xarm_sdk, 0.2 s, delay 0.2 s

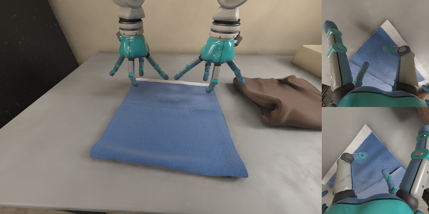R 481 -145 848, 0 0 -100, -99 14 0, 50, tips 0 -32 123, 96 0 108, 0 32 123, -96 0 108. L 515 75 847, -1 0 -100, 99 -14 -1, 51, tips 0 32 123, 92 0 112, 0 -32 123, -93 0 112. Base. Head 0 43. Camera 159 0 1046, 73 0 -68, 0 -100 0
right.set_servo_cartesian([481.2, -144.8, 848.1, -180.0, 0.2, -97.8])
right.set_gripper_position(340)
right.move_thumb(0.0, -31.8, 123.2)
right.move_index(96.0, 0.0, 108.2)
right.move_middle(0.0, 32.0, 123.0)
right.move_ring(-96.1, 0.0, 108.4)
left.set_servo_cartesian([514.9, 74.5, 847.1, -179.4, -0.2, 81.7])
left.set_gripper_position(342)
left.move_thumb(0.0, 32.2, 122.9)
left.move_index(91.9, 0.0, 112.3)
left.move_middle(0.0, -31.9, 123.2)
left.move_ring(-92.5, 0.0, 111.8)
base.move(0.0, 0.0, 0.0)
head.move(0.0, 43.0)

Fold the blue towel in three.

right.set_servo_cartesian([504.8, -148.1, 841.4, -181.0, 0.1, -97.8])
right.set_gripper_position(239)
right.move_thumb(0.0, -26.2, 122.2)
right.move_index(96.1, 0.0, 108.1)
right.move_middle(0.0, 25.0, 121.5)
right.move_ring(-95.8, 0.0, 108.7)
left.set_servo_cartesian([536.2, 71.3, 840.4, -178.7, -0.1, 81.7])
left.set_gripper_position(281)
left.move_thumb(0.0, 28.2, 122.9)
left.move_index(95.4, 0.0, 109.0)
left.move_middle(0.0, -26.9, 123.2)
left.move_ring(-95.3, 0.0, 109.1)
base.move(-0.2, 0.0, 0.0)
